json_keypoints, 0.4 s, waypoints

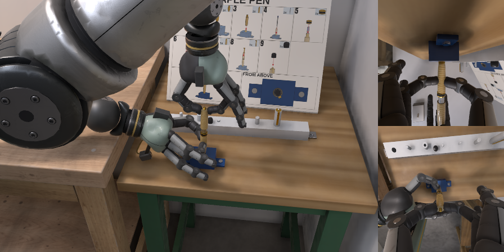R 340 -439 961, 1 -3 -100, -22 -97 2, 9, tips 0 -15 128, 23 78 145, 0 11 130, -23 78 145. L 340 -439 881, -6 -93 -37, 99 -10 9, 7, tips 0 14 128, 23 -77 145, 0 -11 131, -23 -77 145. Base. Camera -276 -383 1405, 79 -3 -61, -6 -100 -4
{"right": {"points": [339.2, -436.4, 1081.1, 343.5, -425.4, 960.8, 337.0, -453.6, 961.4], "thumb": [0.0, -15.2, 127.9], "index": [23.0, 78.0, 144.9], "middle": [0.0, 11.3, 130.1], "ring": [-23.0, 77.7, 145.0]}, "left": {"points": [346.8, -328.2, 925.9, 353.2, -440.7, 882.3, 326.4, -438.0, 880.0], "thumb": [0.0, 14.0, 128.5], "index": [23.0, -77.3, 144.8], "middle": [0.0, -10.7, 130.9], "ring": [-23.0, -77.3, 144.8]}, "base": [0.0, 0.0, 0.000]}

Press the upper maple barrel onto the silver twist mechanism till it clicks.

{"right": {"points": [340.7, -436.6, 1063.9, 342.9, -429.5, 943.7, 338.4, -449.0, 944.2], "thumb": [0.0, 2.5, 117.3], "index": [23.0, 77.7, 145.1], "middle": [0.0, -17.1, 107.3], "ring": [-23.0, 78.6, 144.3]}, "left": {"points": [347.5, -328.0, 925.2, 350.8, -440.4, 881.8, 330.9, -438.4, 880.0], "thumb": [0.0, -1.0, 120.0], "index": [23.0, -77.4, 144.7], "middle": [0.0, 19.3, 102.9], "ring": [-23.0, -77.4, 144.7]}, "base": [-0.3, 0.0, 0.000]}
